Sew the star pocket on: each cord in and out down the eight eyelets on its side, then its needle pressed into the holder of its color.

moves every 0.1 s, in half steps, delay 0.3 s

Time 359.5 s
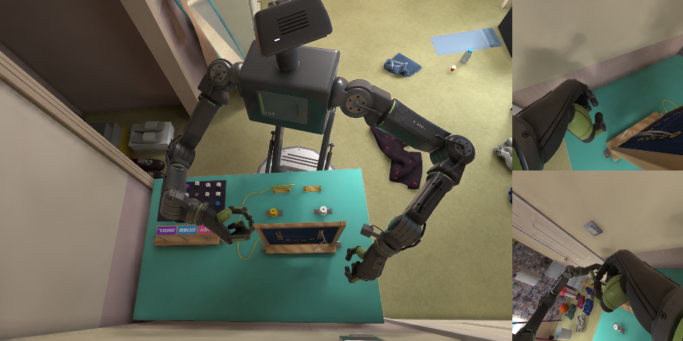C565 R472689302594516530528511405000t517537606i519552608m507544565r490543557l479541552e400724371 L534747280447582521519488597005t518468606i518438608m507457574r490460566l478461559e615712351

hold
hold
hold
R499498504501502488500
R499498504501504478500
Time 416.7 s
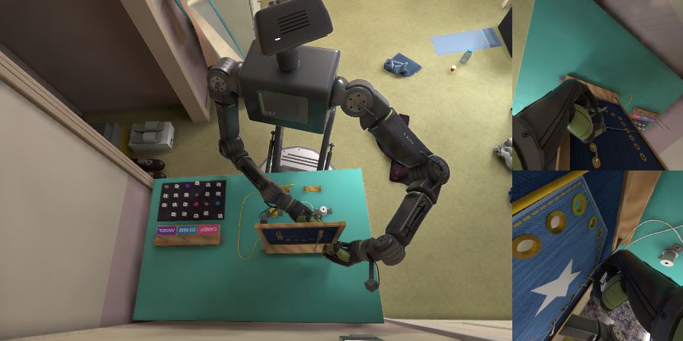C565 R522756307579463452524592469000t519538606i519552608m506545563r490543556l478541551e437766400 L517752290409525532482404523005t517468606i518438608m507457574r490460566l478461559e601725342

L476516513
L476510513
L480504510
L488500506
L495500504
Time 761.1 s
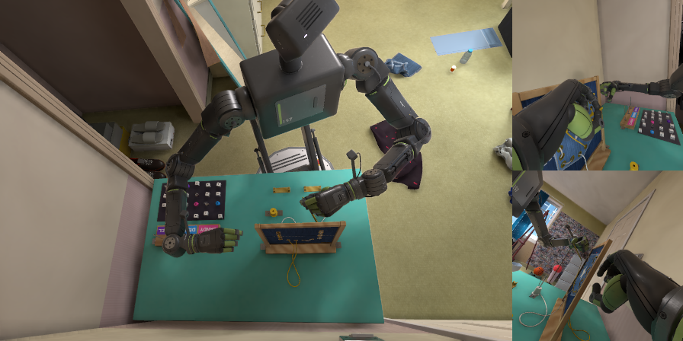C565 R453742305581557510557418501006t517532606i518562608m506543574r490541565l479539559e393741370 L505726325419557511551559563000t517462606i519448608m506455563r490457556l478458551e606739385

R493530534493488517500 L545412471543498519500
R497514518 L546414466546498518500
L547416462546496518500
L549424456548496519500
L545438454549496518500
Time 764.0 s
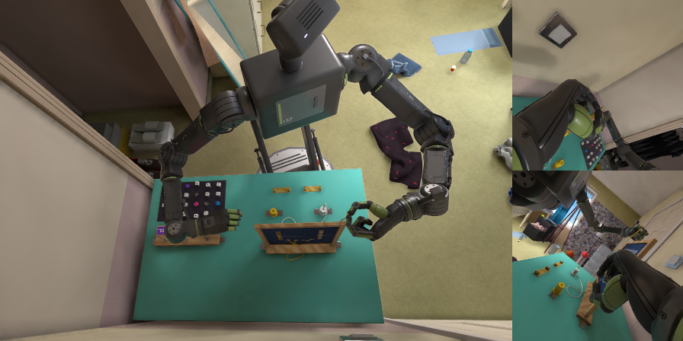C565 R448756321563577513574436520006t517532606i518562608m506543574r490541565l479539559e388737379 L528688301406498534534492594000t519462606i519448608m506455563r490457556l478458551e610718372

L499504509479500512500
L500504507485500511500
L501510506
L500518503
L500522503
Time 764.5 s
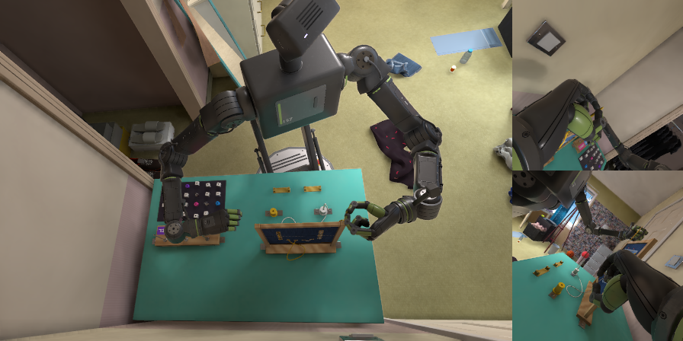C565 R448756321563577513574436520006t517532606i518562608m506543574r490541565l479539559e388737379 L528689303407493536535514593000t519462606i519448608m506455563r490457556l478458551e605727373

L503522502
L502518501t499490495
hold
hold
L503512500
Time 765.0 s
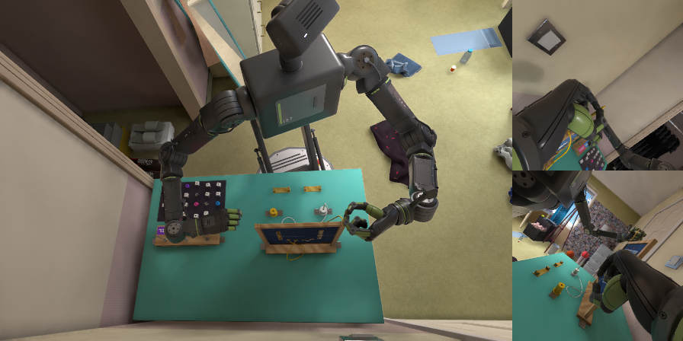C565 R448756322563577513574436520006t517532606i518562608m506543574r490541565l479539559e388737379 L527693303407492536535517592000t523461607i519448608m506455563r490457556l478458551e603731374

hold
hold
hold
Lt495491495
hold
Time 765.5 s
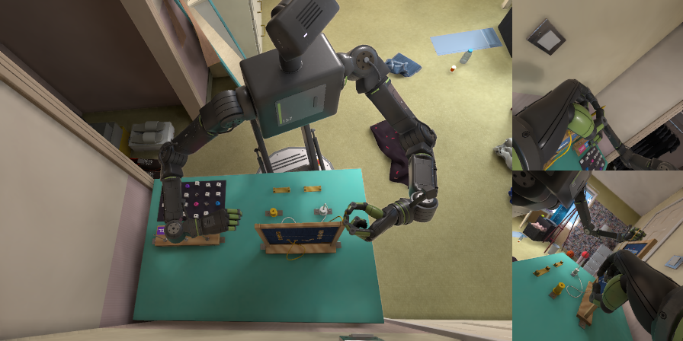C565 R448756321563577513574436520006t517532606i518562608m506543574r490541565l479539559e388737379 L527693303407492536535517592000t523461607i519448608m506455563r490457556l478458551e602731374

hold
hold
hold
L503528500502500497500
L504544498503500495500
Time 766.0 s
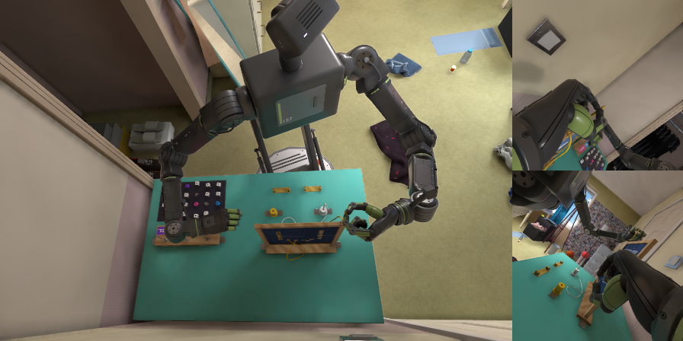C565 R448756321563577513574436520006t517532606i518562608m506543574r490541565l479539559e388737379 L527693303407492536535517592000t522461607i519448608m506455563r490457556l478458551e603731374

L504556498506500495500
L504558498506500495500
L505560496505500493500e505510511
L504560498506500492500t496491494i503511492e505510511
L506554499505498493500e500512510
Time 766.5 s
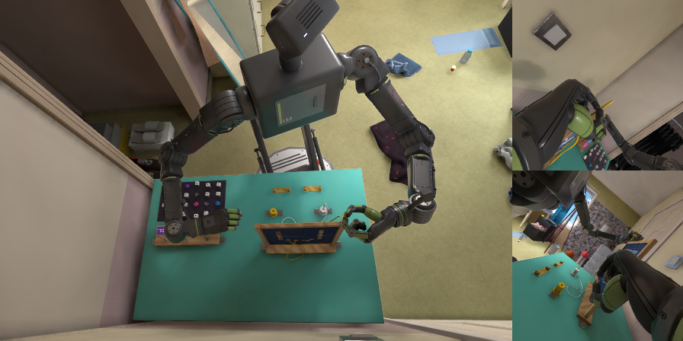C565 R448756321563577513574436520006t517532606i518562608m506543574r490541565l479539559e388737379 L528700303407494536535514593000t522461607i519448608m506455563r490457556l478458551e602733375

L506546499505498493500
L504534501
hold
hold
hold
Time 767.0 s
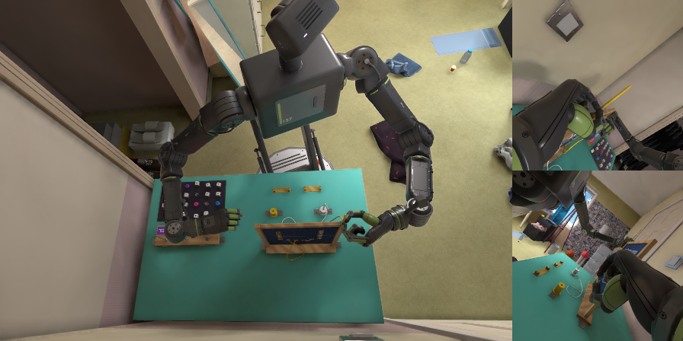C565 R448756321563577513574436520006t517532606i518562608m506543574r490541565l479539559e388737379 L528710302406497535535510593000t521461607i519448608m506455563r490457556l478458551e603735377

L505496503503500500500
L507474507503498500500t495491494
L510440514500494503500
L510414520500494503500
L509402526500494503500
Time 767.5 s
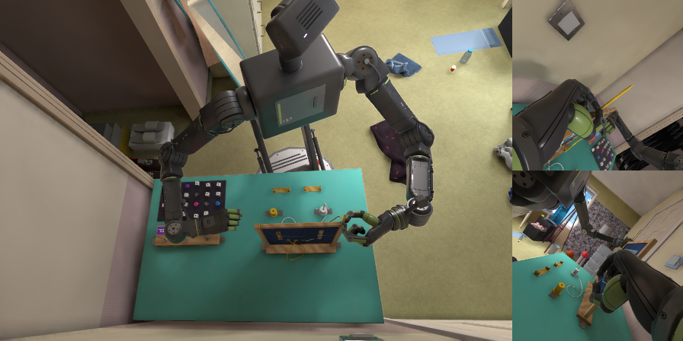C565 R448756321563577513574436520006t517532606i518562608m506543574r490541565l479539559e388737379 L529709302406497535534508594000t520462607i519448608m506455563r490457556l478458551e604734378

L509398526500492503500e535452503
L509396526500492503500e535448503
L507396527499492504500e532444500
L506398529501492506500
L508398530502492504500
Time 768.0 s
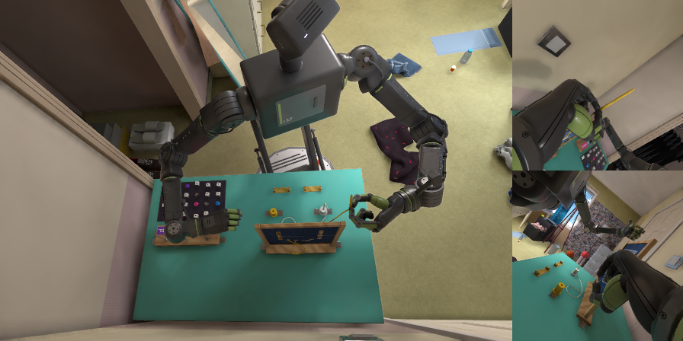C565 R448756321563577513574436520006t517532606i518562608m506543574r490541565l479539559e388737379 L531686307404495529528509596000t519462607i519448608m506455563r490457556l478458551e611726379

L507398532500492503500
L504400535499492504500
L503400537499492504500
L503400537500492503500e521424512
L502400538502492504500e518420516
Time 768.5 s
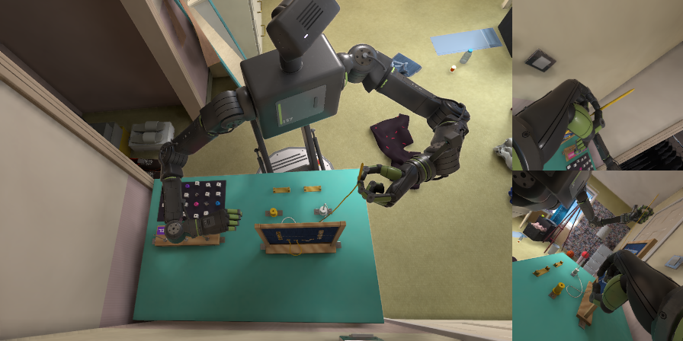C565 R448756321563577513574436520006t517532606i518562608m506543574r490541565l479539559e388737379 L532658314403492521520509597000t519462607i519448608m506455563r490457556l478458551e619710380

L501404540502492504500e515422520
L500410542499492504500e509430519
L500418537499492504500
L502438528500494503500
L500458520
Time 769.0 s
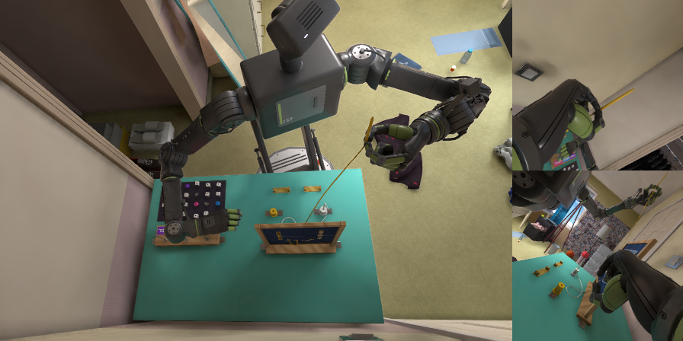C565 R448756321563577513574436520006t517532606i518562608m506543574r490541565l479539559e388737379 L532632323402488514513508599000t519462607i519448608m506455563r490457556l478458551e624690383

L502480511500498500500
L501492506
hold
hold
L501498506
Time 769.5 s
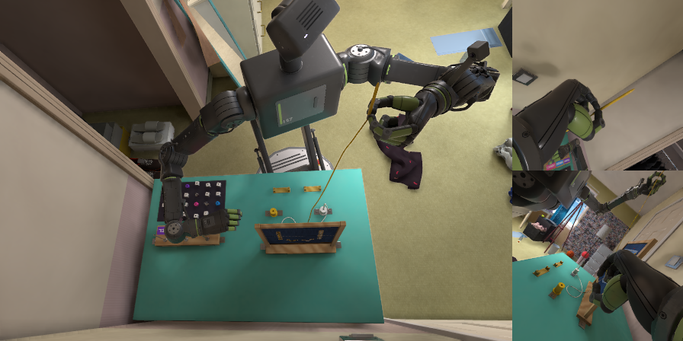C565 R448756321563577513574436520006t517532606i518562608m506543574r490541565l479539559e388737379 L532620328401487510509508599000t519462607i519448608m506455563r490457556l478458551e624679386

hold
L503498507
L503498507
hold
hold
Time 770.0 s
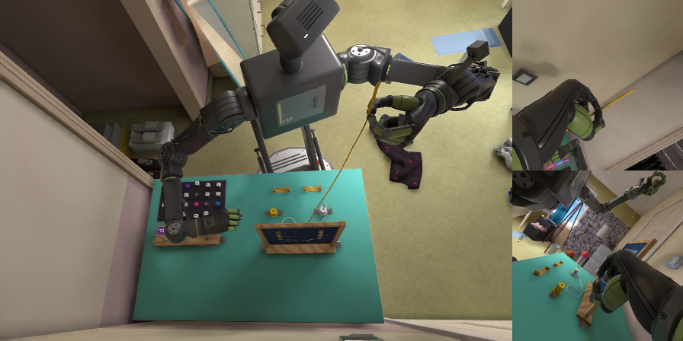C565 R448756321563577513574436520006t517532606i518562608m506543574r490541565l479539559e388737379 L532620328401487510509509599000t519462607i519448608m506455563r490457556l478458551e625679387

hold
hold
hold
L502494504
L503488507
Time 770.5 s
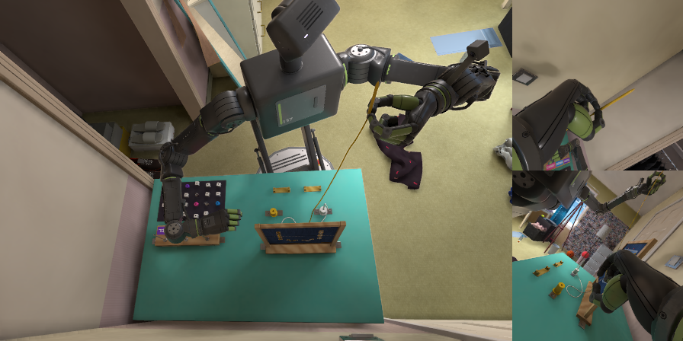C565 R448756321563577513574436520006t517532606i518562608m506543574r490541565l479539559e388737379 L532620328401487510509509599000t519462607i519448608m506455563r490457556l478458551e625679387

L504486508
L504486508t497491495i503512491
L504488505
L504488505
L505486506
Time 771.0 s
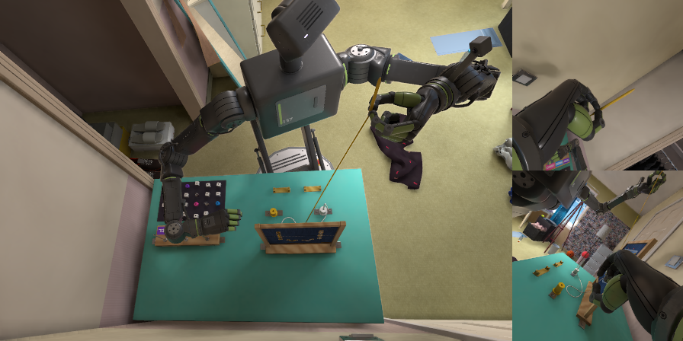C565 R448756321563577513574436520006t517532606i518562608m506543574r490541565l479539559e388737379 L533618329401487510509509599000t518462607i519448608m506455563r490457556l478458551e624678387

L505486506
L502500504
hold
hold
hold
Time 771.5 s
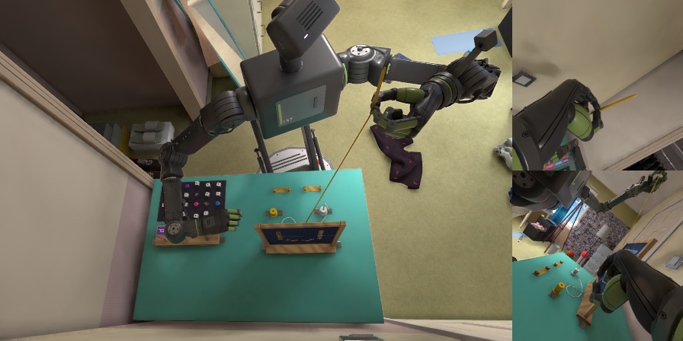C565 R448756321563577513574436520006t517532606i518562608m506543574r490541565l479539559e388737379 L533616329401487510509509599000t515461606i519447609m506455563r490457556l478458551e624677386

hold
Lt501492496
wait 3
L502494504
L504490505
L505486506
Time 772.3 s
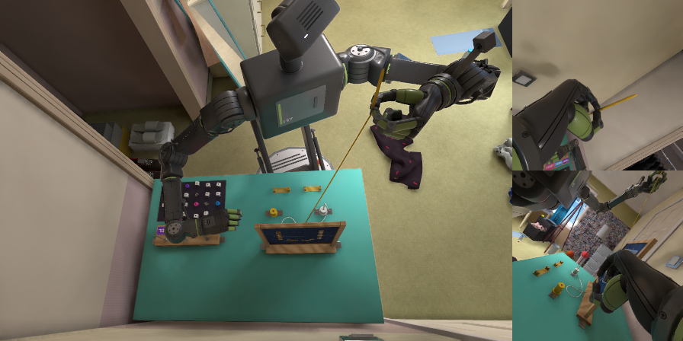C565 R448756321563577513574436520006t517532606i518562608m506543574r490541565l479539559e388737379 L533617329401487510509509599000t515462606i519448609m506455563r490457556l478458551e624677387

L504484508
L502498504
L502504504
Lt502492497
hold
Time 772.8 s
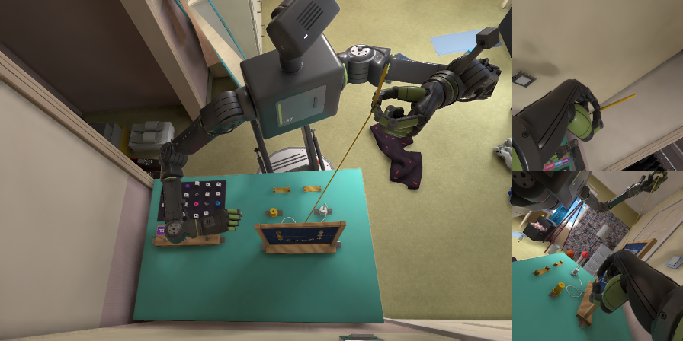C565 R448756321563577513574436520006t517532606i518562608m506543574r490541565l479539559e388737379 L533615329401487510509508599000t515461606i519447609m506455563r490457556l478458551e624676386

hold
hold
L492514501493500493500
L482534502486498482500
L470556498478498472500
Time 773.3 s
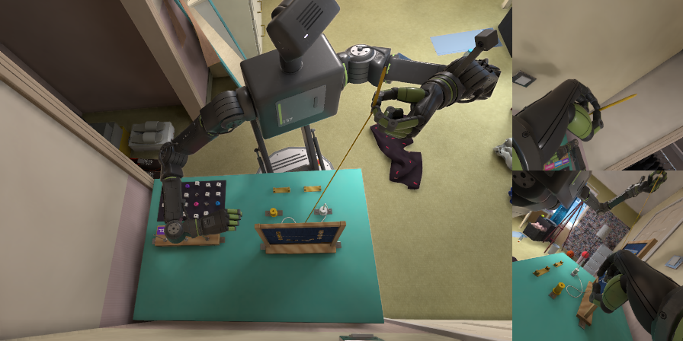C565 R448756321563577513574436520006t517532606i518562608m506543574r490541565l479539559e388737379 L533616329401487510509509599000t516461606i519448609m506455563r490457556l478458551e624677386

L462572495471498465500
L456584496466498458500
L455588497464498457500e494510488
L457588499461500458500e494510488
L457588499461502458500e490510483
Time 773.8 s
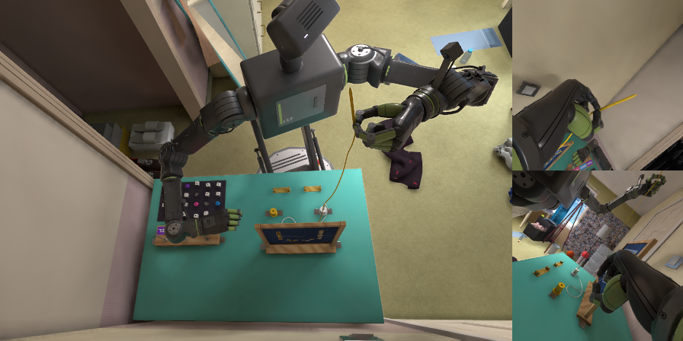C565 R448756321563577513574436520006t517532606i518562608m506543574r490541565l479539559e388737379 L526630328401512509511525596000t516462606i519448609m506455563r490457556l478458551e623680384

L458586497460504459500e488514479
L461586497460506459500e490516480
L461588497462508460500e488514479
L461586499461508462500e485510480
L461586499458510463500e485510480
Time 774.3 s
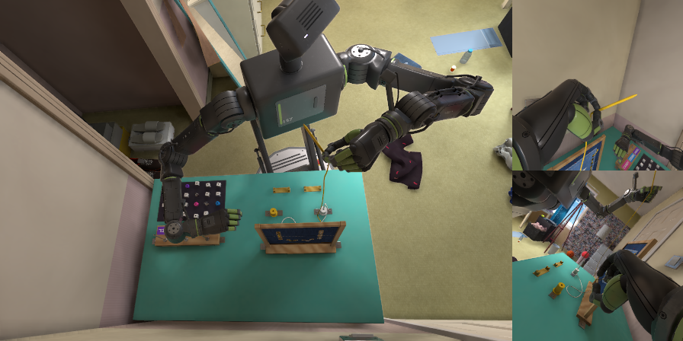C565 R448756321563577513574436520006t517532606i518562608m506543574r490541565l479539559e388737379 L514657326414550498528551581000t516462606i519448609m506455563r490457556l478458551e621683379

L461588497458512463500t503492497i503512490
L459586495458512465500
L459590495458512465500
L457592494458512465500
L457592494457512467500
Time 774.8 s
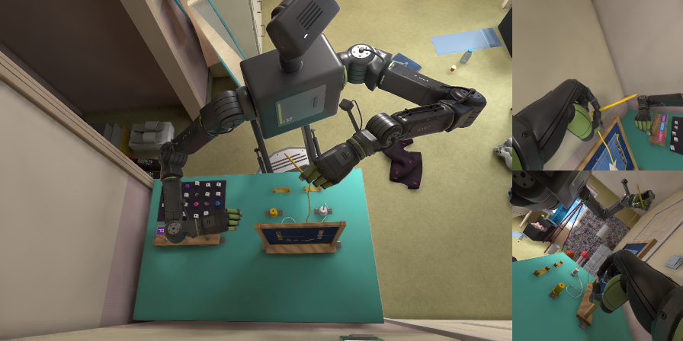C565 R448756321563577513574436520006t517532606i518562608m506543574r490541565l479539559e388737379 L502685324437575479559563551000t516462606i519448608m506455563r490457556l478458551e615688372

L457594494456514469500
L459596495456512469500
L461598497456510469500
L460600498458510470500
L462602502458508470500
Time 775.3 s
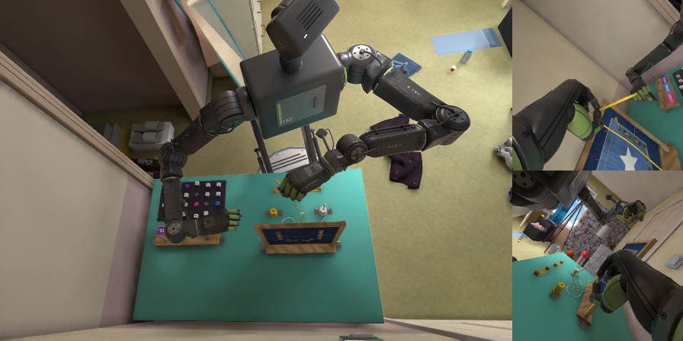C565 R448756321563577513574436520006t517532606i518562608m506543574r490541565l479539559e388737379 L491711321457578454582555517000t516462606i519448608m506455563r490457556l478458551e605698363

L464602506455508470500
L466602513452506471500
L469600520452502471500e450590508
L472592529451496472500e449594520
L474580536449494476500
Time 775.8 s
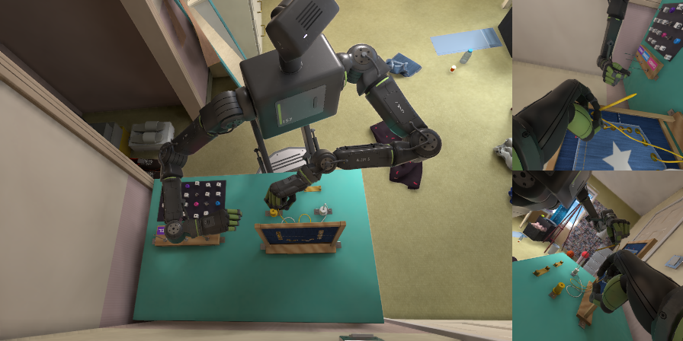C565 R448756321563577513574436520006t517532606i518562608m506543574r490541565l479539559e388737379 L482736321471564429594534492000t516462606i519448608m506455563r490457556l478458551e596713359

L481562548449490478500
L487546552454486482500
L494528547465488487500t502489494i502510493
L497514535474490491500
L499504519
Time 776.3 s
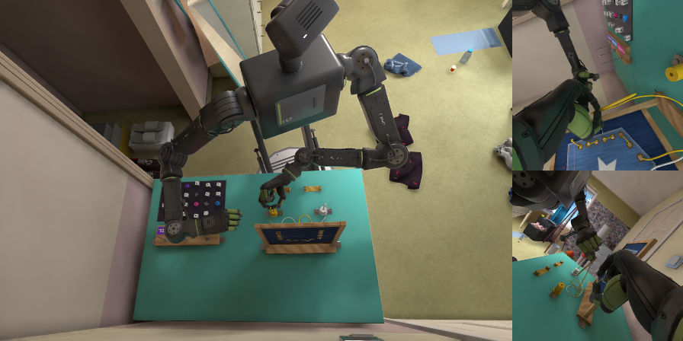C565 R448756321563577513574436520006t517532606i518562608m506543574r490541565l479539559e388737379 L475758331488527404599505489000t516462606i519448608m506455563r490457556l478458551e580743370

L500500507496498499500
hold
hold
hold
hold
